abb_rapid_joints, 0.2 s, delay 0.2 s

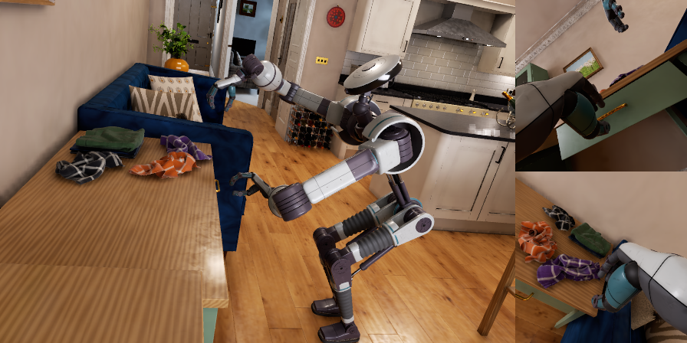R joints 129 66 -71 115 69 -80 48, 750 -312 1049, 9 1 -100, 100 1 9, 45, tips 21 25 153, 30 91 155, 6 91 154. L joints 100 19 -118 113 -49 -113 105, 657 -79 729, 94 1 -35, -35 0 -94, 36, tips 21 -30 153, 30 -86 154, 6 -87 154. Torso joints 281. Base. Camera 911 1529 1436, -20 -91 -35, -98 15 15
T_ROB_R: MoveAbsJ [128.8,65.9,-71.0,114.6,69.1,-80.2,47.7], vmax, fine, tool0;
T_ROB_R: g_MoveTo 45.2;
T_ROB_R: Set_thumb [21.5,25.3,153.3];
T_ROB_R: Set_index [29.6,91.2,154.6];
T_ROB_R: Set_middle [5.8,90.7,154.2];
T_ROB_L: MoveAbsJ [100.5,18.7,-118.4,113.2,-49.3,-112.8,105.4], vmax, fine, tool0;
T_ROB_L: g_MoveTo 36.0;
T_ROB_L: Set_thumb [21.4,-30.0,153.4];
T_ROB_L: Set_index [29.7,-86.1,154.4];
T_ROB_L: Set_middle [6.0,-86.7,154.2];
Set_torso [280.8];
Set_base [0.0,0.0,0.0];

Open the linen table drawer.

T_ROB_R: MoveAbsJ [128.8,65.9,-71.1,114.6,69.0,-80.2,47.7], vmax, fine, tool0;
T_ROB_R: g_MoveTo 45.1;
T_ROB_R: Set_thumb [21.4,25.6,153.3];
T_ROB_R: Set_index [29.4,91.5,154.7];
T_ROB_R: Set_middle [6.1,91.3,154.0];
T_ROB_L: MoveAbsJ [96.7,21.2,-111.9,111.1,-51.9,-106.2,103.9], vmax, fine, tool0;
T_ROB_L: g_MoveTo 36.5;
T_ROB_L: Set_thumb [21.6,-29.4,152.7];
T_ROB_L: Set_index [29.7,-86.2,154.4];
T_ROB_L: Set_middle [6.0,-86.9,154.2];
Set_base [-0.1,0.0,0.0];
